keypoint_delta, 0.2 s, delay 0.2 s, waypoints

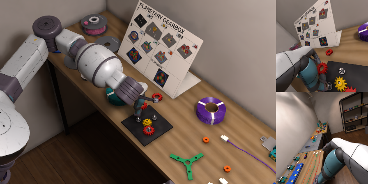R 219 870 324, 65 62 43, 54 2 -84, 119, tips 21 -14 152, 30 130 154, 6 130 155. L 13 1091 955, 1 100 3, -16 3 -99, 25, tips 24 -27 133, 25 -89 135, 9 -56 78. Base. Camera 1143, 0 72 69, 100 0 0

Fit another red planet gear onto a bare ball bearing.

R500499500500500500500500500 L494508461502499512496500484t500492498i501508498m500500500 B500500500
